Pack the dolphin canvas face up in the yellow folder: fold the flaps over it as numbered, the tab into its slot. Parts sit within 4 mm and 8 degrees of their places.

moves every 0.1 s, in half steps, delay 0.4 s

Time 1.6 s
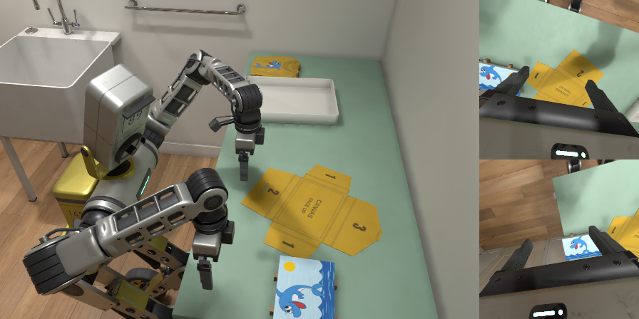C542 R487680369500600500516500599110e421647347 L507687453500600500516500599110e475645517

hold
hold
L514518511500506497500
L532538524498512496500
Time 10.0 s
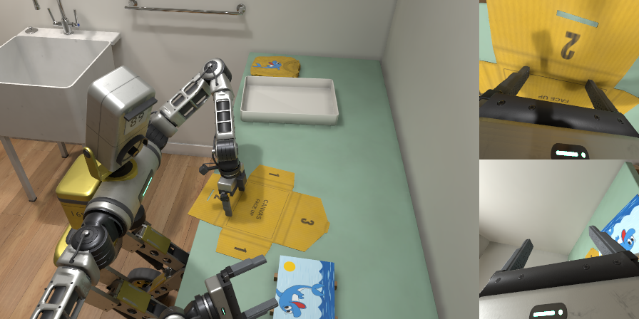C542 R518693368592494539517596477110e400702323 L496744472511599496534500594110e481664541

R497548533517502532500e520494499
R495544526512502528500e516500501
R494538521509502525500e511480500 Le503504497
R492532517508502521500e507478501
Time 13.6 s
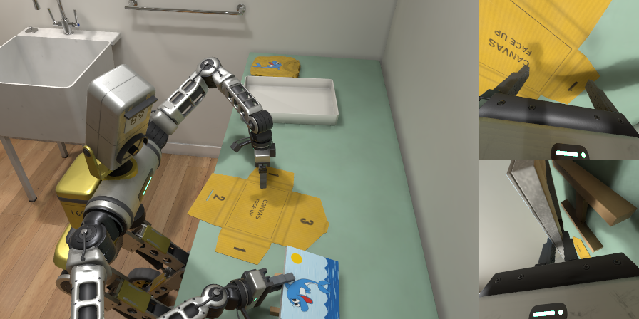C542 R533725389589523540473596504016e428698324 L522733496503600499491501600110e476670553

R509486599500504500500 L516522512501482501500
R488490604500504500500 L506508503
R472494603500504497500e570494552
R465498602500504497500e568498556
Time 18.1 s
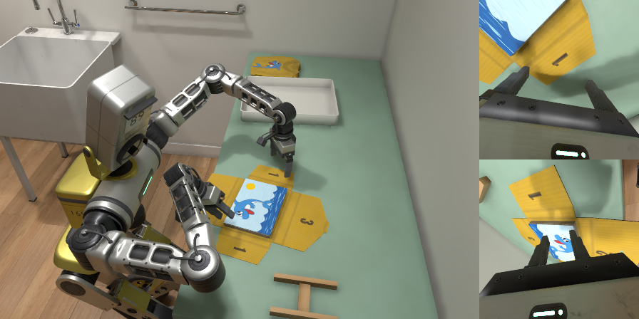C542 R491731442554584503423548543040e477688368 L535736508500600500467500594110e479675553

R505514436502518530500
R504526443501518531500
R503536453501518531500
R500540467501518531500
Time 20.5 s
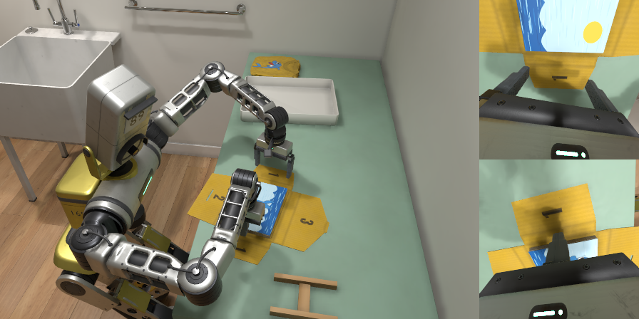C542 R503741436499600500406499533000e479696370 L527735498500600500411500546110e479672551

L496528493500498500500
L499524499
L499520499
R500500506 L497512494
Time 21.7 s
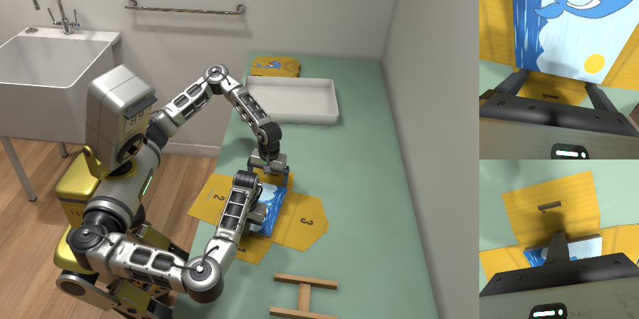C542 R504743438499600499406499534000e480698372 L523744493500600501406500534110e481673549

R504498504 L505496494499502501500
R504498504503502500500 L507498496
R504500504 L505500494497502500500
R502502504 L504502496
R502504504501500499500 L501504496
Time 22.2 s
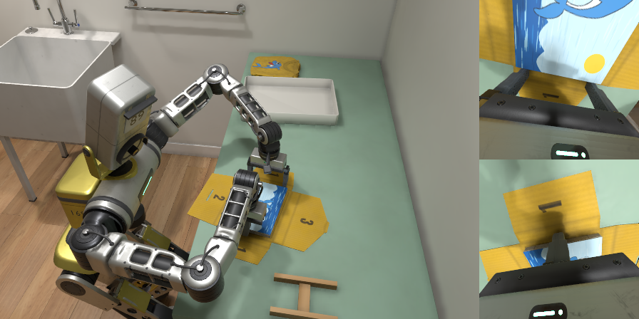C542 R504743438499600499406500534000e480698372 L524743493500600501406500534110e482673548

R502504504 L498504496
L497504497
R499502501 L500502500
R497500497 L502500504
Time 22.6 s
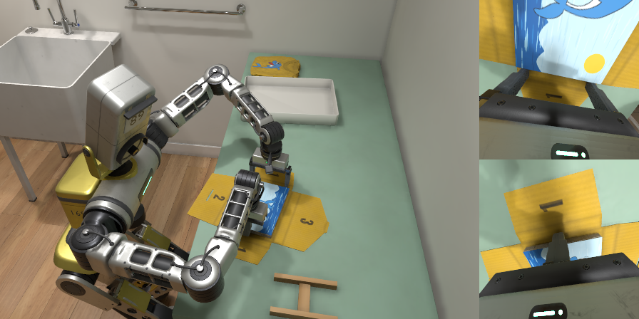C542 R505743438499600500406499535000e480698372 L525743492500600500406500535110e482673548

R495498487 L505498513
R492498479500502500500 L506496520500502500500
R486498471500512500500 L509496520500516500500
R481498465500524500500 L509494517500532500500
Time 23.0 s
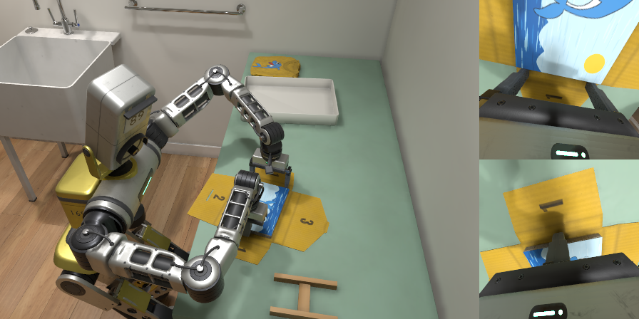C542 R505744438500600500406500535000e480698371 L525744492500600500406500535110e482674549

R474496454499528501500 L510490518500538500500
R470496444499528501500 L515488522500538500500
R467496439499530501500 L516488524500538500500
R467496442497530500500e464494445 L515486522501538499500e497500503
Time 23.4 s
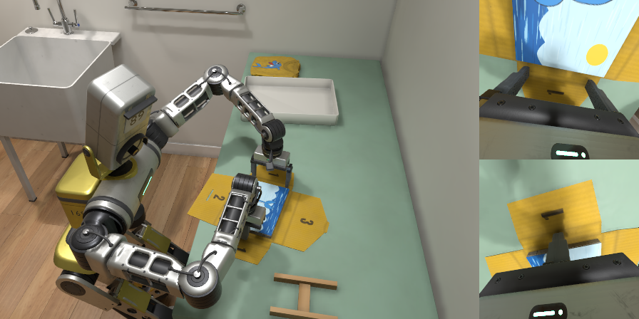C542 R502743433500600500409500540000e477699365 L527743496500600500410500543110e481675551

R473496450497528500500e469492454 L515486522501538499500e496496502
R479498461499526501500e473494464 L516486524500538500500
R488500478499516501500e485498481 L516488524501538501500
L515488522500538500500
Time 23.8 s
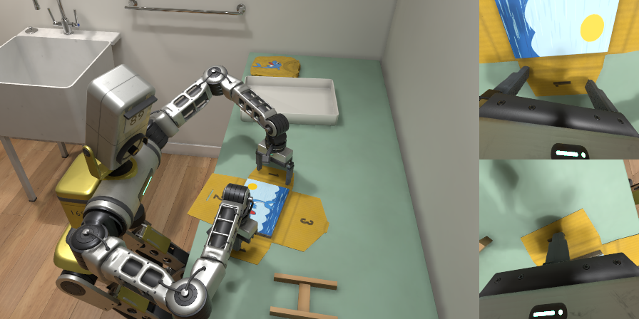C542 R496742421499600499420500560000e470698354 L530740501500600499426500567110e480676552

R500500500500500500500 L513490518500538500500
L510492515500536500500
L504496507500524500500
hold
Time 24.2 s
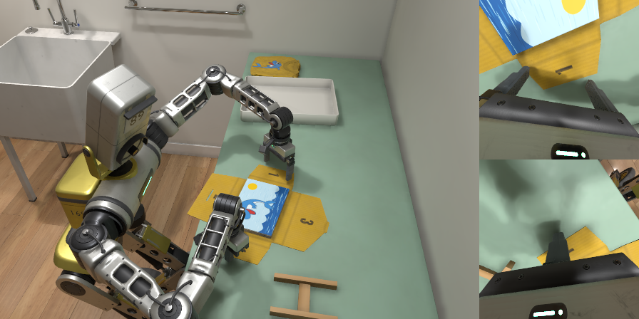C542 R492742415499600498430500571000e467698349 L533737506500600500448500585110e479676553

L500500500
hold
L498500496
R500502500 L489496471
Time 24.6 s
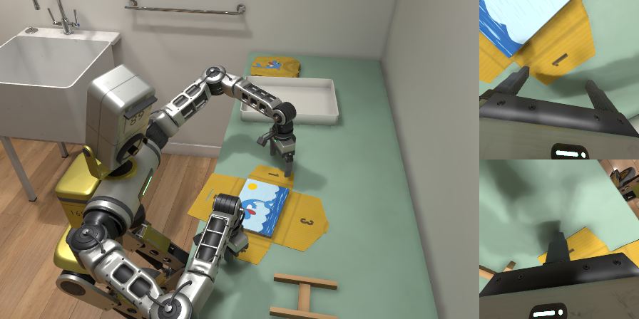C542 R492742415499600499430500571000e467698349 L535736508500600499467500594110e479677554

R500504500 L480494440
R500506500 L470496415
R500508500 L463502402e524476454
R500508500 L463508399
R500508500 L464514406
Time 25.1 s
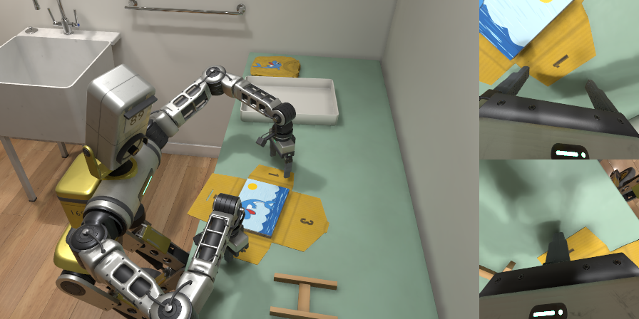C542 R492742415499600499430500571000e467698349 L533735504500600500467501594110e480676552

R501510501 L474520429
R500510503 L484522455500500500500
R500506506 L492524479
R503504508 L497524494
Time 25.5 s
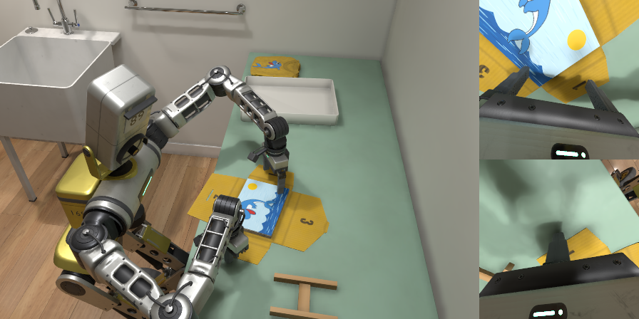C542 R492744415499600499430500571000e467699349 L526736483500600500467500594110e486672541

R505504513 L500518500
R505504515 L500520500
R505504513
R505502510
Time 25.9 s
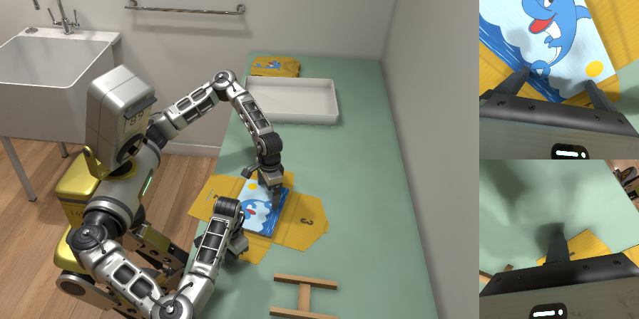C542 R492745415499600498430501571000e467699349 L522740475501600500467500594110e489673537

hold
hold
R503492508496500502500
R505482510487500505500
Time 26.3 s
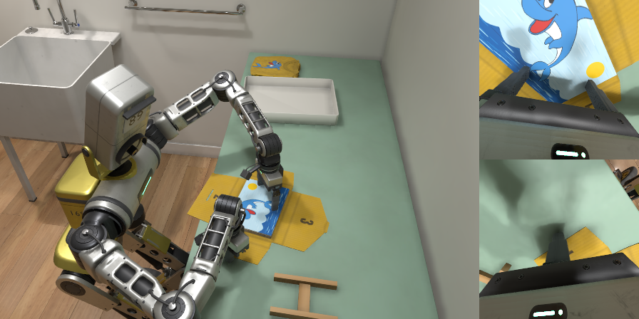C542 R492745416499600497430501571000e468699351 L522740475501600500467500594110e489673537

R505474510478500509500e527452547
R505472513471500511500e527426561
R506472517468500511500e525422573
R508472518471500511500e519430576
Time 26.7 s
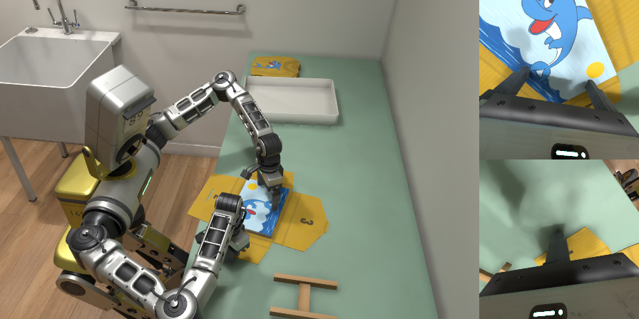C542 R492743416497600492430504571000e470697354 L522740475501600500467500594110e489673537

R508472521479500508500e509440563
R508476518e498452537
R500494497513500495500e478466477
R491516475529500489500
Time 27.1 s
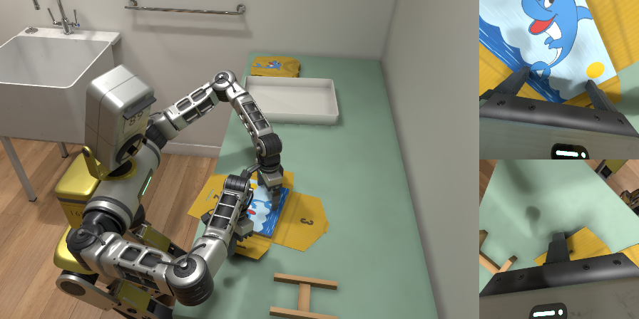C542 R493737418487594468429514569000e476682368 L522740475501600500467500594110e489673537

R492538473536500488500
R498550487536500488500
R504538507534500488500
R508516518529500489500
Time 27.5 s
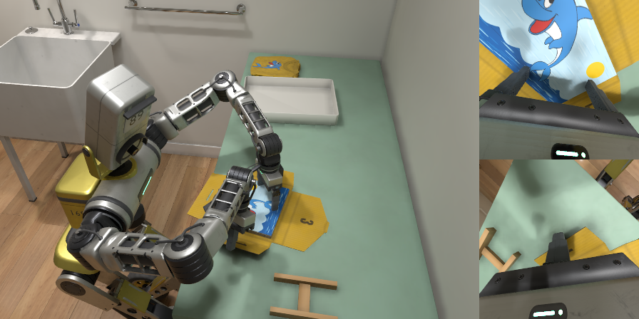C542 R492736417490596473429512570000e472676365 L522740475501600500467500594110e489673537

R508494518518500495500
R508478518
R511468527e506478517
R514466535
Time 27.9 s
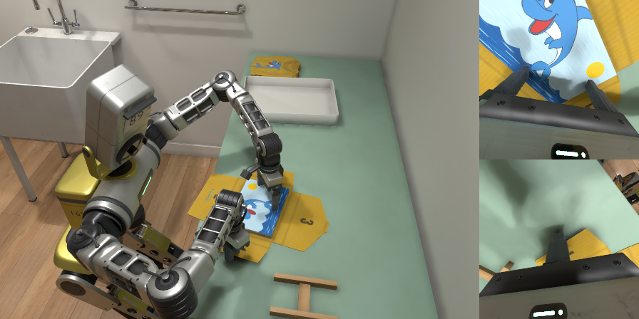C542 R492743416499600497430501571000e466683352 L522740475501600500467500594110e489673537

R518470545501500499500
R523474557
R531486581
R532496588
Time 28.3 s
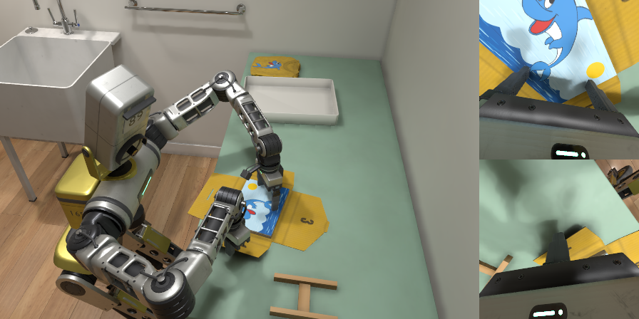C542 R493737420499600499430500571000e467680354 L522740474501600500467500594110e489673537

R522496559
hold
hold
hold
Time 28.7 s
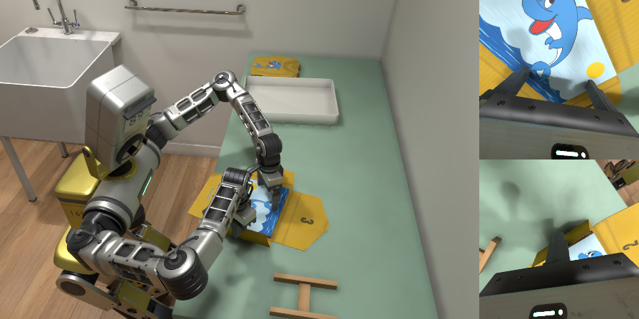C542 R499732435499600500430500571000e474678367 L522740474501600500467500594110e489673537

R501500501
R500508494
R494524478e491504475
R489544468
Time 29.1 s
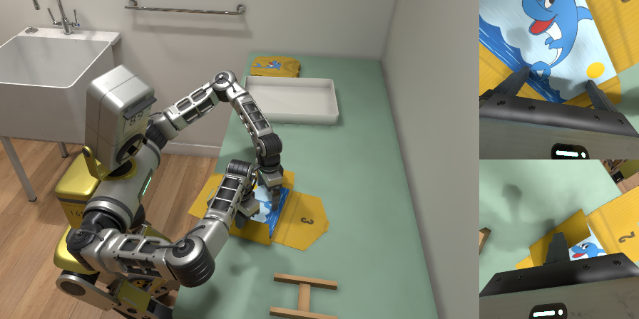C542 R500732437500600500430500571000e475678370 L522740474501600500467500594110e489673537

R494560475
R498556490
R502532504
R505508510
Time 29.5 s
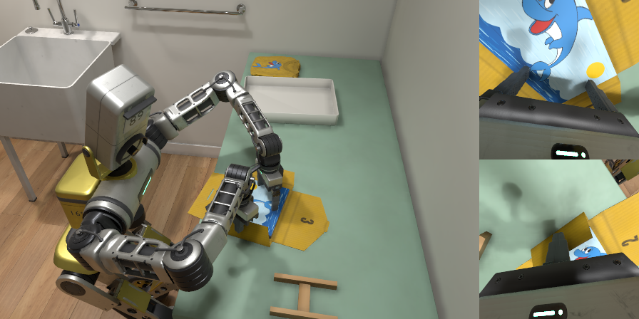C542 R498737433500600500430500571000e474679366 L522740474501600500467500594110e489673537

R506492508
R506484508
R506482511
R508484515
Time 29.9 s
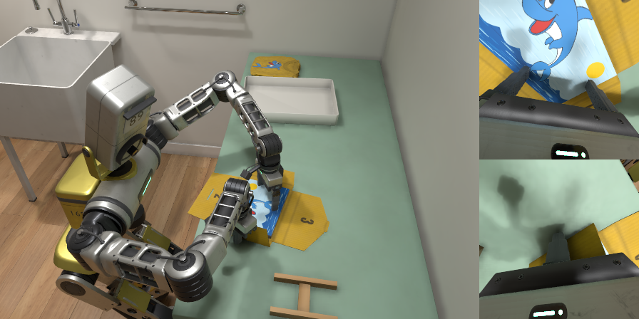C542 R498744432500600500430500571000e474683365 L522740474501600500467500594110e489673537

R509486520
R511490524500496494500
R512494525497488486500
R509500514494484478500
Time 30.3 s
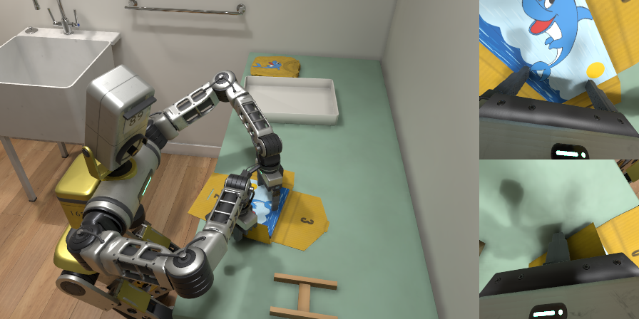C542 R499741434499600499430500571000e475681367 L522740474501600500467500594110e489673537

R498504487491482475500e490478493 L500516503
R495486479489480476500e484468488 L502512504
R503450494488480478500e485456505 L502510504
R512434519485482478500 L502510507
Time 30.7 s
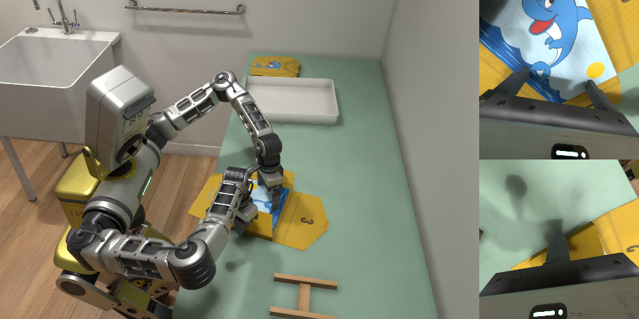C542 R500739437509600496425509566000e476679370 L522740474501600500467500594110e489673537

R517454541485482478500 L502508507
R517480543490486482500
R509494525494492492500
hold
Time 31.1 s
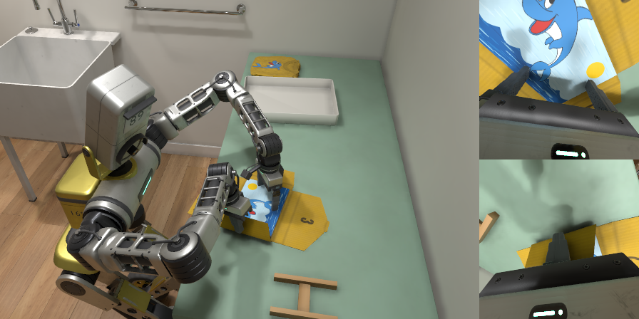C542 R501731436527596490420528553000e473671372 L522740474500600500467500594110e489673537

R500502500500500500500
hold
hold
hold
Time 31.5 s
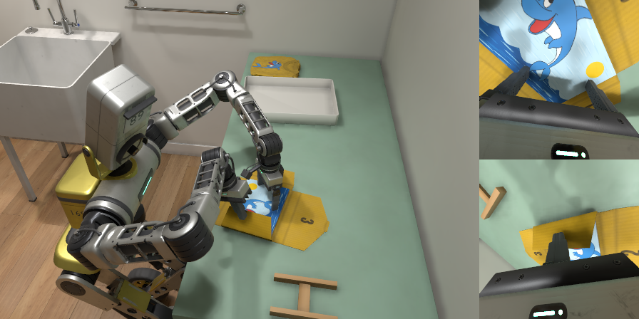C542 R503728442535593487419537545000e474668379 L522740475500600500467500594110e488673537

hold
hold
R500502500
hold
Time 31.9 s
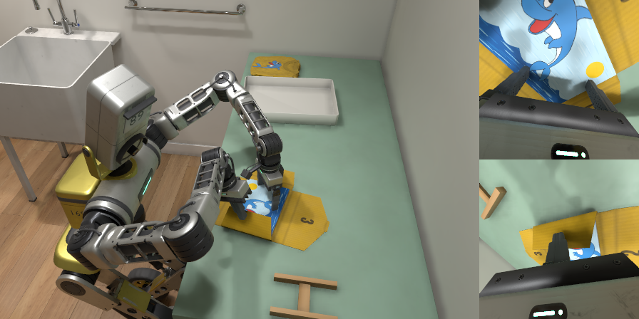C542 R503728442536593487419538546000e474668379 L522740475500600500467500594110e488673537

hold
L503508506
L503506506
L503506508
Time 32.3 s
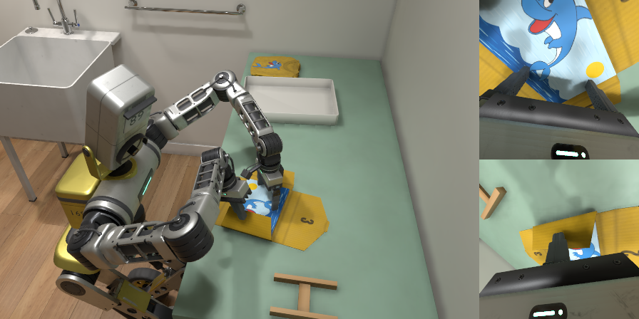C542 R503728442535593487419537546000e474668378 L522740475500600500467500594110e488673537

hold
L503506506
hold
hold
R504504507497496494500 L503506508
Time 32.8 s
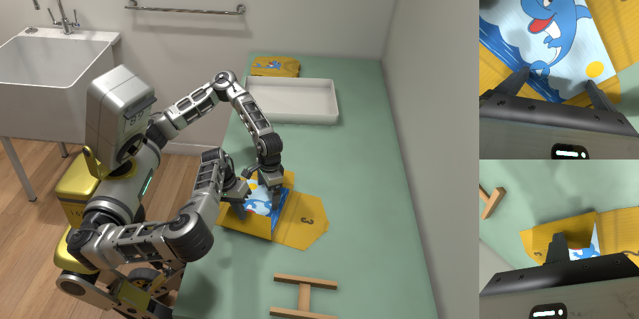C542 R503729442535593487419537546000e474668378 L523740475500600500467500594110e488673538

R506506514493494490500 L505502510
R506506517491492489500 L503488511
R506506517491490489500 L507474512500498500500
R509514522488488486500 L529476525500490497500
R511522529484486482500 L554490542500480497500e495496506
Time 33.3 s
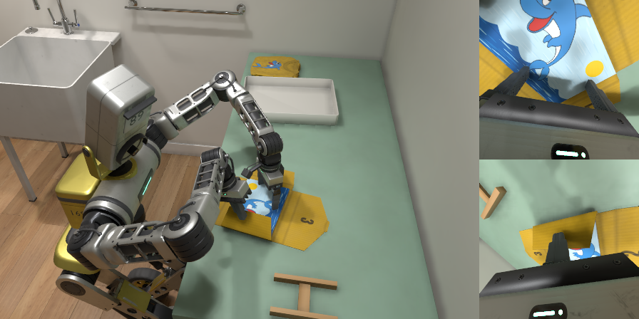C542 R503729443538591486419540544000e474668381 L523740476500600500467500594110e488673538

R509530528481484479500 L570500557501474499500
R508532521482484478500 L574504561500474497500
R505536513481484479500 L574512564500476497500
R503534508481486482500 L574518567500476497500
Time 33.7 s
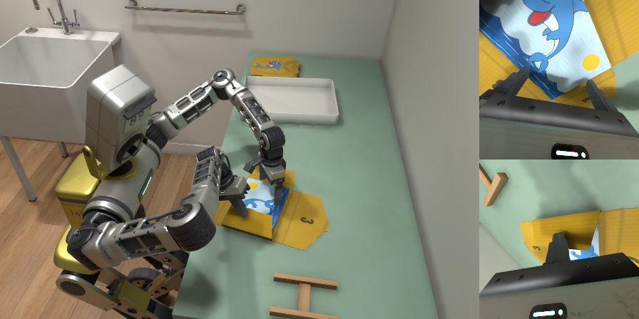C542 R505731447548586482421551533000e475667389 L527737480501600500462500592110e487672540

R500522503488492489500e498500531 L573520566501474496500
L568524562501476496500
L542526537501486499500
L516526509
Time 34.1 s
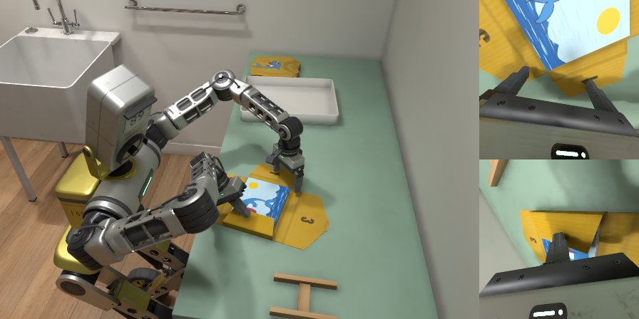C542 R506738451563574476428567515000e476668400 L543738494502600500445501583110e488676540

L501520493
L498514490
L497508486
L494506480
